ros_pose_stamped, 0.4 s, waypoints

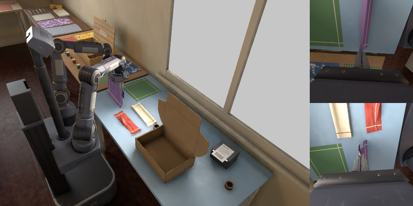R 429 13 150, 0 0 -100, -100 2 0, 2. L 433 199 150, 0 0 -100, -100 2 0, 2. Base. Camera -148 -1155 1070, 47 62 -63, 81 -58 3
right_pose: {position: {x: 0.4286, y: 0.0127, z: 0.1500}, orientation: {x: 0.699, y: -0.715, z: 0.002, w: 0.001}}
right_gripper: {position: 0.0018}
left_pose: {position: {x: 0.4335, y: 0.1993, z: 0.1496}, orientation: {x: 0.699, y: -0.715, z: -0.001, w: 0.002}}
left_gripper: {position: 0.0018}
base: {forward: 0.0000, left: 0.0000, turn_left: 0.000}

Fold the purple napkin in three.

right_pose: {position: {x: 0.4342, y: 0.0128, z: 0.1759}, orientation: {x: 0.699, y: -0.715, z: 0.002, w: 0.002}}
right_gripper: {position: 0.0029}
left_pose: {position: {x: 0.4389, y: 0.1992, z: 0.1747}, orientation: {x: 0.699, y: -0.715, z: -0.002, w: 0.002}}
left_gripper: {position: 0.0029}
